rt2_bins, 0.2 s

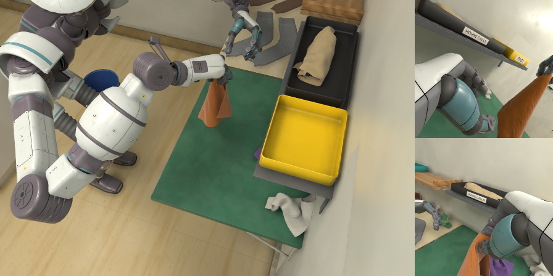R 712 -90 1152, 12 51 -85, 89 33 32, 0, tips 18 48 154, 26 61 154, 6 62 155. L 715 145 1054, -14 -91 -40, -96 22 -18, 50, tips 21 -23 153, 30 -93 154, 6 -93 155. Base. Camera 931 -805 1918, -19 53 -83, 95 32 -1

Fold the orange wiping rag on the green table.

0 129 126 131 112 119 112 254 128 128 128 128 128 128 128 128 128 128 126 115 112 134 131 147 128 128 128 128 128 128 128 128 128 128 128 128
